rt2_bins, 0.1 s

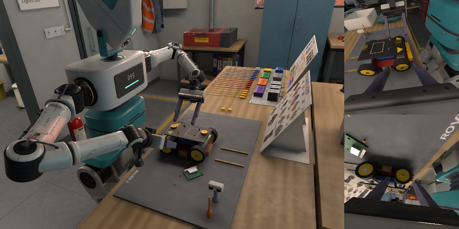R 305 -47 85, 0 80 -60, -100 -1 0, 84. L 304 168 81, -1 -77 -64, -100 1 0, 84. Base. Camera 732 -789 658, -41 79 -46, 90 43 -5

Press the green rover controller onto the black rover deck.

0 137 125 130 112 125 142 140 131 139 137 150 128 128 87 128 128 128
